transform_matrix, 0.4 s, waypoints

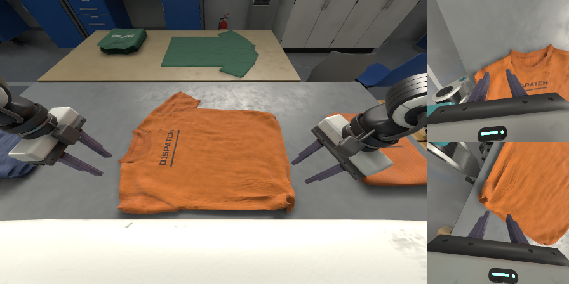R 306 -264 127, 2 11 -99, 93 36 6, 50. L 328 339 127, -1 -10 -99, 100 -4 0, 48. Base. Head 0 56. Camera 141 0 518, 56 0 -83, 0 -100 0
right matrix: -0.366 0.930 0.019 0.306 0.926 0.362 0.111 -0.264 0.097 0.058 -0.994 0.127; gripper: 0.050
left matrix: 0.040 0.999 -0.008 0.328 0.994 -0.041 -0.103 0.339 -0.103 -0.003 -0.995 0.127; gripper: 0.048
base: 0.000 0.000 0.000
head: 0.001 0.977

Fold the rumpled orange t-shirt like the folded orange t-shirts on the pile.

right matrix: 0.039 0.999 0.003 0.307 0.994 -0.039 0.105 -0.262 0.105 -0.001 -0.994 0.123
left matrix: 0.038 0.999 -0.007 0.332 0.994 -0.039 -0.104 0.338 -0.104 -0.003 -0.995 0.123
head: 0.001 0.975
